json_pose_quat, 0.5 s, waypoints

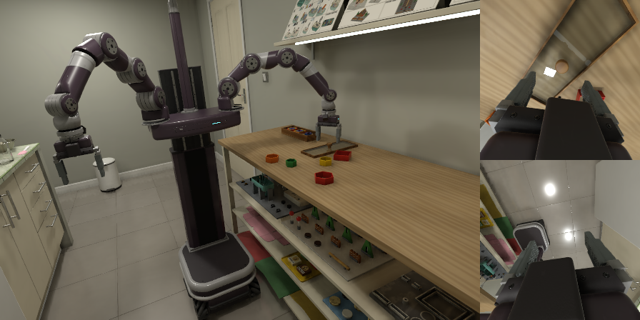R 426 -469 189, 0 0 -100, 0 -100 0, 94. L 288 611 66, -1 -1 -100, 87 49 -1, 92. Base. Camera 1365 -305 478, -88 34 -33, 40 91 -10
{"right": {"position": [0.426, -0.469, 0.189], "rotation": [0.000, 1.000, 0.000, -0.001], "gripper": 0.094}, "left": {"position": [0.288, 0.611, 0.066], "rotation": [0.002, -0.505, -0.863, 0.005], "gripper": 0.092}, "base": [0.000, 0.000, 0.000]}

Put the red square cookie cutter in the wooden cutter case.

{"left": {"position": [0.415, 0.592, 0.064], "rotation": [0.000, -0.448, -0.894, 0.004]}}
